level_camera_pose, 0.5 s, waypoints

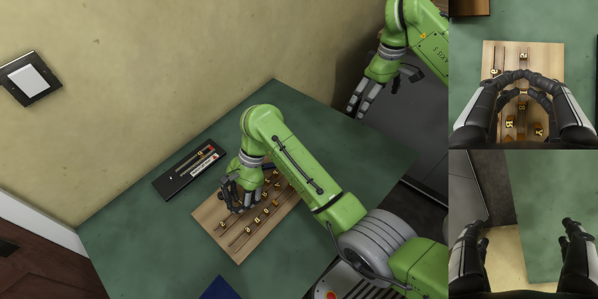R 344 573 569, 0 100 0, -82 0 -58, 126, tips 18 -74 147, 18 74 147, -18 74 147, -18 -74 147. L -68 643 303, -33 89 -31, -69 0 73, 0, tips 18 5 145, 18 -5 145, -18 -13 146, -18 15 146. Base. Camera 703, -12 79 60, 99 16 0
R586643392500600500418500442126t500500500i500500500m500500500r500500500 L483661326467589469431500573000t500500500i500500500m500500500r500500500 B500500500

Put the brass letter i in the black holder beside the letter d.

L468652345467589469433500574000t500490494i500516492m500519491r500481491
